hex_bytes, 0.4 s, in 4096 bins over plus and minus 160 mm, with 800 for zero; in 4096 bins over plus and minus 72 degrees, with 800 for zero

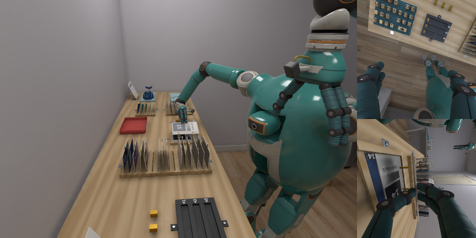R 36 494 1084, 9 21 -97, 1 -98 -21, 0, tips 0 -7 144, 12 6 146, -12 7 146. L 266 174 381, 0 100 0, -34 0 94, 126, tips 0 75 145, 12 -74 147, -12 -74 147. Base. Camera 580, 0 40 92, 100 0 0

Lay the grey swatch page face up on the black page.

8027A8855800800800FFF800800800800800800800800800800800800800800800000800800800800800800800800800800800800
